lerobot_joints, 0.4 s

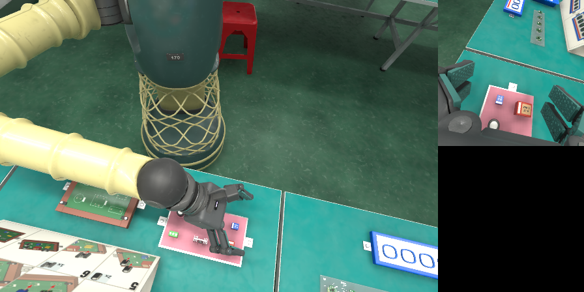R joints 101 31 82 102 98 39 0, 781 137 888, 25 68 -69, 94 -34 0, 112. Torso joints 454. Camera 869 31 1429, -48 13 -87, 12 99 8
{"j1.pos": 100.5, "j2.pos": 31.0, "j3.pos": 81.6, "j4.pos": 102.3, "j5.pos": 98.1, "j6.pos": 38.6, "j7.pos": 0.2, "grip.pos": 100, "t1.pos": 454.3}

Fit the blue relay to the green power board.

{"j1.pos": 99.7, "j2.pos": 30.8, "j3.pos": 80.8, "j4.pos": 102.6, "j5.pos": 96.9, "j6.pos": 37.5, "j7.pos": 0.6, "grip.pos": 66, "t1.pos": 454.3}
